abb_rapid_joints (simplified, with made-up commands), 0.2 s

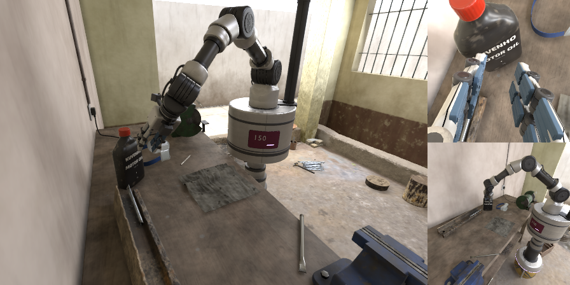R joints 32 53 78 -49 55 -32, 450 -455 1071, -26 -57 -78, -57 74 -35, 40. Torso joints 189. Camera 1143 -194 1392, -91 -4 -41, -5 100 2
MoveAbsJ [32.2,53.1,77.6,-49.4,55.3,-32.3], v10, fine, tool0;
g_MoveTo 39.5;
Set_torso [188.6];

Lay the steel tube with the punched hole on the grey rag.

MoveAbsJ [32.4,60.6,67.9,-47.4,54.8,-30.5], v300, fine, tool0;
